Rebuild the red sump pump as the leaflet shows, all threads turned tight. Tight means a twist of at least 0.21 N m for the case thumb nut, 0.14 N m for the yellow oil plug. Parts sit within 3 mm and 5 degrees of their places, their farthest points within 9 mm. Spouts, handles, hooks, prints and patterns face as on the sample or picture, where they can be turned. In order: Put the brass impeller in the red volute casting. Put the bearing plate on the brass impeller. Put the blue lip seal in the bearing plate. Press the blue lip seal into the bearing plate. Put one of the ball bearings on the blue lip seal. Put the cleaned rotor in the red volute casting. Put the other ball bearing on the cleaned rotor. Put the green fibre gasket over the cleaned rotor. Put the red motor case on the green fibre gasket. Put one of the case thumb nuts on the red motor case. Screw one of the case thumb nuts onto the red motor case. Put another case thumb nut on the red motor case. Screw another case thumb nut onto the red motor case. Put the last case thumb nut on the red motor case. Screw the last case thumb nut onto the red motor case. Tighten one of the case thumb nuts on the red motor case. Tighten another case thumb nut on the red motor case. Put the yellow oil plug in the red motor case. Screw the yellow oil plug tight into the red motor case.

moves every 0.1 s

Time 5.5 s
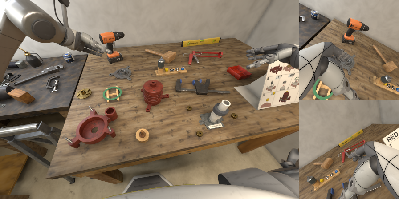C549 R608557354428553545554502584104t509490633i525612635m507613635r489613631e636606262 L453555373575558532557468424104t509510633i525388635m507387635r489387631e370563293

R499499499 L499499499
R499497499 L499498499
R499493498e500494501 L499494498e501495501
R500487498e499488500 L499487498e501489500
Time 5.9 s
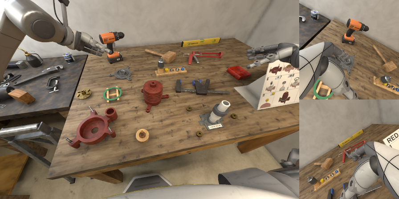C549 R607556354428553545554503584104t509490633i525612635m507613635r489613631e636606262 L453555373575559532557468424104t509510633i525388635m507387635r489387631e370563293

R500482498e499483500 L499482498e501483500
R499478498e500479502 L500478498e501480501
R499473499e502475504 L500474499e501477502
R499473499e502475503 L499474499e501477502
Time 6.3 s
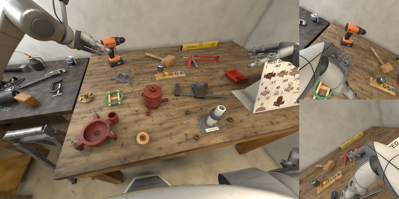C549 R608555354428553545554502584104t509490633i525612635m507613635r489613631e637606263 L453554373575558532557468424104t509510633i525388635m507387635r489387631e370564294

R499476499e501477502 L499476499e501478501
R499478498e500479501 L499477499e501479501
R499478498e500480501 L499478498e501480500
R499480499e499481501 L499480498e500482500
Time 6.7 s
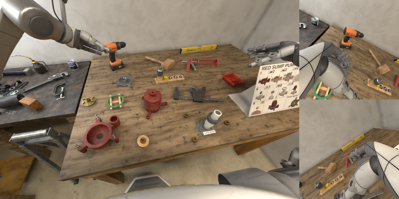C549 R608555354428553545554502584104t509490633i525612635m507613635r489613631e637605263 L453553373575558532557468424104t509510633i525388635m507387635r489387631e370563294

R499479499e499480501 L499480499e501481500
R499479498e499480501 L499479499e501480500
R499478498e500479501 L499479498e501480500
R500479499e500480501 L499479498e501481501
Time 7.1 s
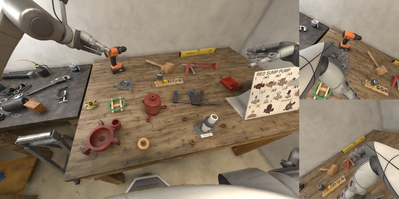C549 R607555354428553545554503584104t509490633i525612635m507613635r489613631e637606263 L453554373575559532557468424104t509510633i525388635m507387635r489387631e370563294

R500478499e500479502 L499478498e501480501
R499479498e499480501 L500479499e501480501
R499478498e499479501 L500479499e501480501
R499477498e500478501 L499478498e501479501
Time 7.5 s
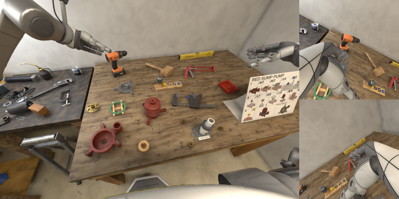C549 R608555354428553545554503584104t509490633i525612635m507613635r489613631e637606263 L453554373575559532557468424104t509510633i525388635m507387635r489387631e371564294

R499478499e500479501 L499478498e500480500
R499482499e498482500 L499482498e500482500
R499488498e497487499 L499488499e500487499
R499494498 L499494499
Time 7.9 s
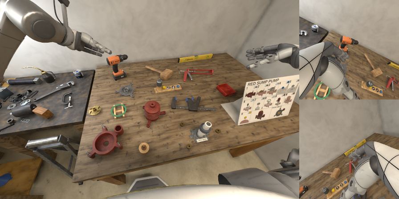C549 R608557354428553545554503584104t509490633i525612635m507613635r489613631e636606262 L453556373575559532557468424104t509510633i525388635m507387635r489387631e370564293

hold
hold
hold
hold
hold
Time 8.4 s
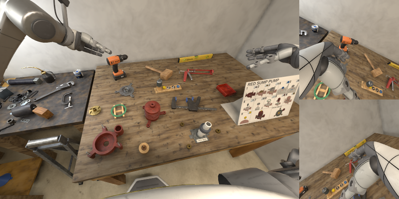C549 R608557354428553545554503584104t509490633i525612635m507613635r489613631e636606262 L453555373575559532557468424104t509510633i525388635m507387635r489387631e370563293

B500498506
B500495518
B500491534
B500487548
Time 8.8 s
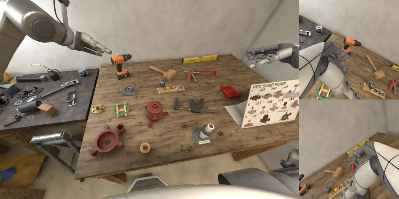C549 R608557354428553545554502584104t509490633i525612635m507613635r489613631e636606262 L453555373575558532557468424104t509510633i525388635m507387635r489387631e370563293

B500484559
B500482565
B499481568
B499482566
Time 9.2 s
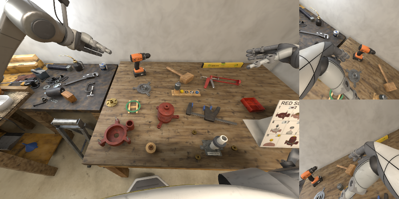C549 R608557354428553545554503584104t509490633i525612635m507613635r489613631e636606262 L453555373575558532557468424104t509510633i525388635m507387635r489387631e370563293

B500484560
B500486550
B500490537
B500495521
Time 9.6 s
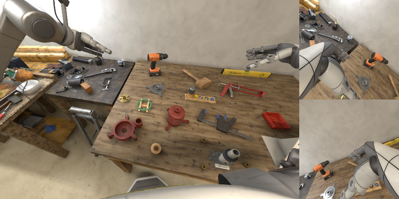C549 R607557354428553545554503584104t509490633i525612635m507613635r489613631e636606263 L453555373575558532557468424104t509510633i525388635m507387635r489387631e370563292

R499498498
hold
hold
hold
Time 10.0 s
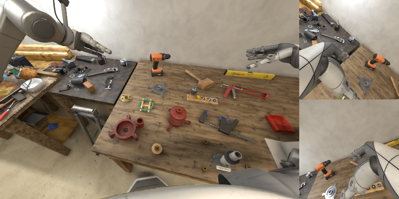C549 R608556354428553545554502584104t509490633i525612635m507613635r489613631e637606262 L453555373575558532557468424104t509510633i525388635m507387635r489387631e370563293

hold
hold
Lr500501500
Lr499519501
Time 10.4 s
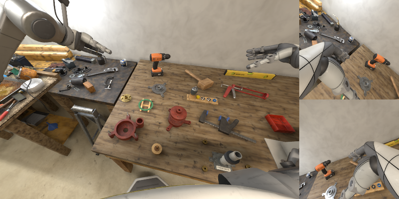C549 R608557354428553545554503584104t509490633i525612635m507613635r489613631e636606262 L453555373575559532557468424104t509510633i525388635m507387635r489387631e370563293

Lr499551488
Li501500500r500567456
Lr501549446
Lr502520457
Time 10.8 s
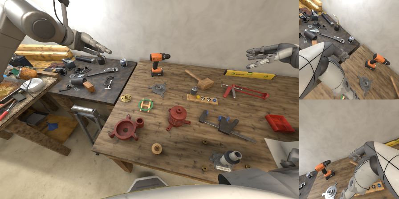C549 R608556354428553545554503584104t509490633i525612635m507613635r489613631e636606262 L453555373575558532557468424104t509510633i526388635m507387635r488455594e370563293

hold
Lr501501493
L499500499t500497501i500502501m500501500r500499495
L499507501500501502500t501493501i500505501m500505500
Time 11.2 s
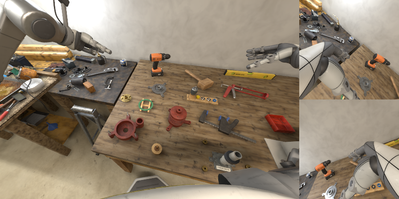C549 R608556354428553545554503584104t509490633i525612635m507613635r489613631e636606262 L453555373575558532557468424104t509510633i526388635m507388635r490458574e370563293

L499517505499503505500t502490501i500509501m500508500
L500529510497505509500t502489500i500509500m500511500
L500538514497506512500t502491499m500511500
L500544516497507514500t501491500m500511500
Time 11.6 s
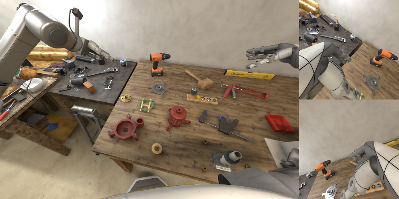C549 R608556354428553545554503584104t509490633i525612635m507613635r489613631e636606262 L453568378569569525556473421081t511497634i526400637m506399635r489457572e372565295

L500546516497507514500t501491500i500502498m500511500
L500546516497507514500t502490500i500506499m500511500
L500546516497508515500t502490500i500509500m500511500e516510513
L500546517497508515500t502490500i500510500m500511500e518511514
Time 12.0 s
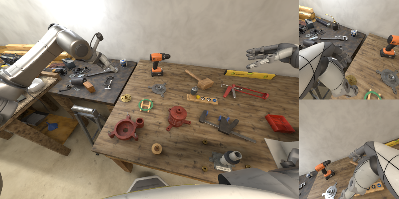C549 R608556354428553545554503584104t509490633i525612635m507613635r489613631e636606262 L453589385554583513551480416060t513486634i526406635m506413635r489457572e377569299

L500546517498507515500t502491500i500511500m500511500e518508514
L501546516498507515500t501492500i500512500m500505500e520510514
L501546516499507515500t500498500i500511500m500505500e521510514
L501547516499507515500t500498500i500505500
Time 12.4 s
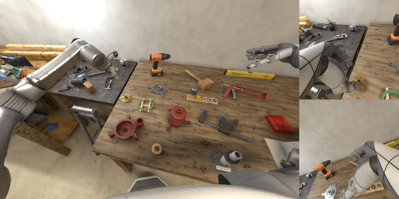C549 R608556354428553545554503584104t509490633i525612635m507613635r489613631e636606262 L453611392535594505544488411039t514476634i526420635m506422635r489457572e385573304

L501547516500507515500t500498500i500505500
L500547516500507515500t501490498i500505499m500505498r500500499
L501545515500507514500t500501500i500501500m501500500
L501540514500506513500t500499500i500501500m500501500
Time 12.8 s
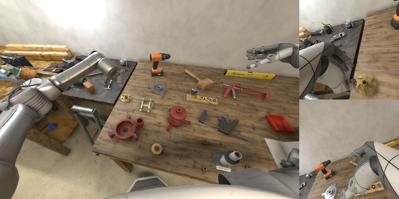C549 R607556354428553545554503584104t509490633i525612635m507613635r489613631e636606262 L453630399516599501537495407030t515472633i526425635m506426634r489457571e395576310

L501533511500505511500t499503501i500499500m500498501
L501523507500504508500e519510506
L500515505501503505500
L499508502
